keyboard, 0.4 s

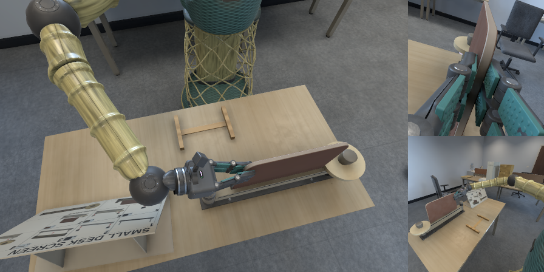R 93 524 168, 95 23 20, 21 -1 -98, 11. Base. Camera 1507, -1 89 46, 100 1 0

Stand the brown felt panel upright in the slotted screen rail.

> a7 f18 s1 l2 x11
